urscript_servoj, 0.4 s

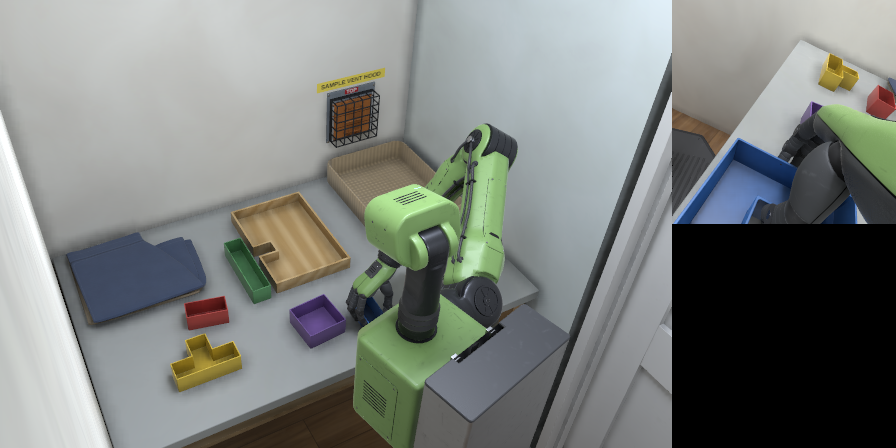R joints -46 132 123 22 77, 341 -212 45, -20 5 -98, 26 97 -1, 43, tips 16 17 124, 21 75 125, 4 75 125, -13 75 122. Torso joints 597. Base. Camera -426 626 1305, 56 -51 -65, -66 -75 2
servoj([-0.7988, 2.2973, 2.1541, 0.3902, 1.3382])
rq_move(140)
set_thumb([0.016, 0.017, 0.124])
set_index([0.021, 0.075, 0.125])
set_middle([0.004, 0.075, 0.125])
set_ring([-0.013, 0.075, 0.122])
set_torso([0.597])
set_base([0.000, 0.000, 0.0000])

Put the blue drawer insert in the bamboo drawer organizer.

servoj([-0.7258, 2.3227, 2.1024, 0.5808, 1.4478])
rq_move(181)
set_thumb([0.019, 0.058, 0.110])
set_index([0.020, 0.051, 0.119])
set_middle([0.004, 0.061, 0.121])
set_ring([-0.012, 0.069, 0.121])
